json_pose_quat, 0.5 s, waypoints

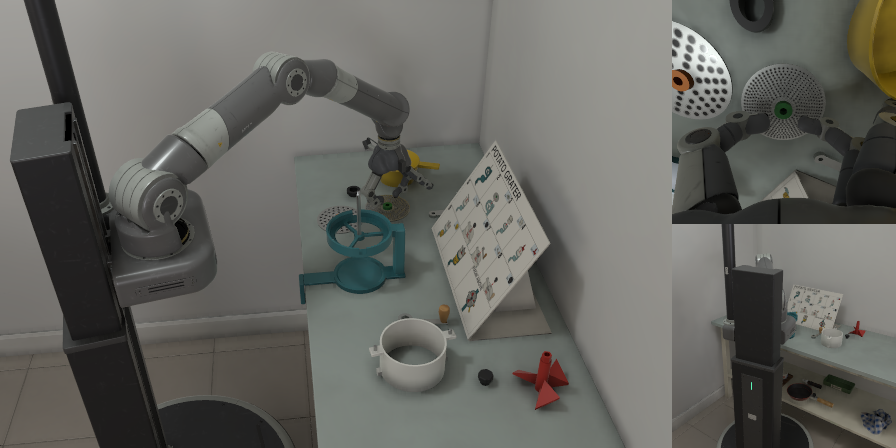R 679 348 33, 0 0 -100, 95 33 0, 34, tips 0 -30 158, 30 124 158, 0 28 160, -30 124 158. Base. Camera 109 -1257 1212, 20 78 -60, 96 -27 -3
{"arm": {"position": [0.679, 0.348, 0.033], "rotation": [0.000, -0.581, -0.814, 0.002], "gripper": 0.034, "thumb": [0.000, -0.030, 0.158], "index": [0.030, 0.124, 0.158], "middle": [0.000, 0.028, 0.160], "ring": [-0.030, 0.124, 0.158]}, "base": [0.000, 0.000, 0.000]}

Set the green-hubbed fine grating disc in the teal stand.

{"arm": {"position": [0.679, 0.348, 0.011], "rotation": [0.002, -0.581, -0.814, -0.001], "thumb": [0.000, -0.029, 0.158], "index": [0.030, 0.125, 0.157], "ring": [-0.030, 0.125, 0.157]}}
